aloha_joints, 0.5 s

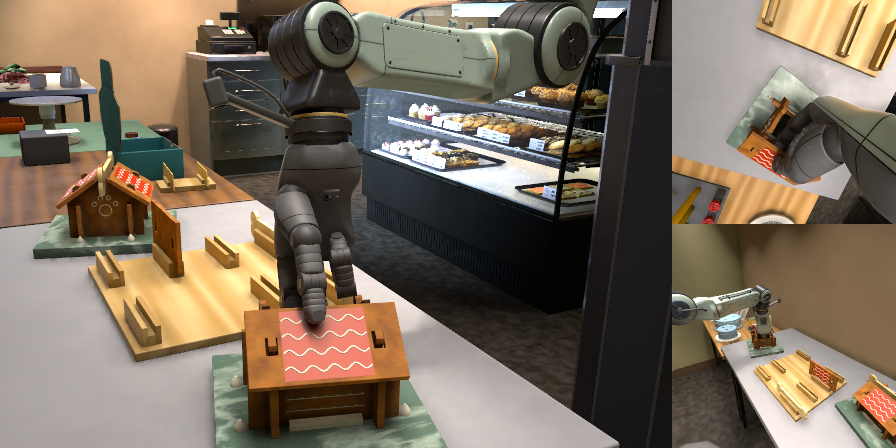R joints -6 17 81 17 -90 117, 631 162 115, 27 78 -57, -20 -53 -82, 6, tips 20 43 149, 31 68 150, 8 69 150, -13 52 68. Torso joints 822. Camera 898 668 371, -47 -83 -29, -87 49 1
[-0.112, 0.296, 1.408, 0.292, -1.568, 2.047, 0.06, 0.020, 0.043, 0.149, 0.031, 0.068, 0.150, 0.008, 0.069, 0.150, -0.013, 0.052, 0.068, 0.822]

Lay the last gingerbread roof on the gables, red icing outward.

[-0.100, 0.289, 1.431, 0.294, -1.585, 2.041, 0.12, 0.020, 0.040, 0.149, 0.031, 0.072, 0.150, 0.008, 0.073, 0.150, -0.013, 0.051, 0.074, 0.822]
